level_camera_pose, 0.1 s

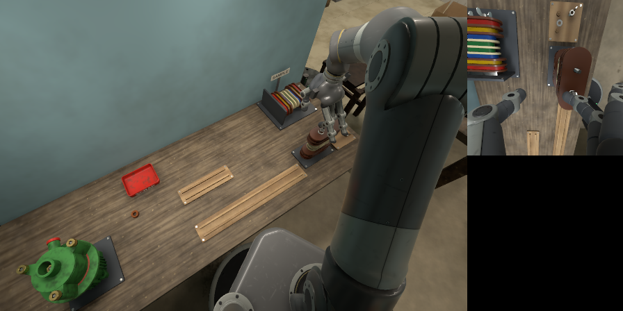R 304 641 546, 0 100 -1, 52 0 -85, 70, tips 0 -49 176, 30 122 159, 0 44 177, -30 125 157. Base. Head 29 60. Camera 846, 0 87 50, 100 0 0
R576660386500600499552500415070t500500500i500500500m500500500r500500500 B500500500 E500500

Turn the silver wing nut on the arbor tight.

R581661386500600500553500415069i500503497
